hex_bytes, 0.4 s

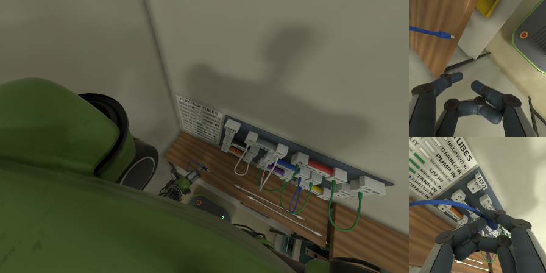R -17 648 194, 73 12 68, 39 -88 -26, 0, tips 0 6 137, 12 19 146, -12 -20 98. L -184 964 154, -16 87 46, 8 48 -87, 0, tips 0 -3 139, 12 -34 146, -12 21 98. Base. Camera 1795, 0 87 50, 100 0 0

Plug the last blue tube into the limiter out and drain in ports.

93B7EA89D79C7ED84BFFF8008008008008008008008008007FB7FF803800800800FFF800800800800800800800800800800800800
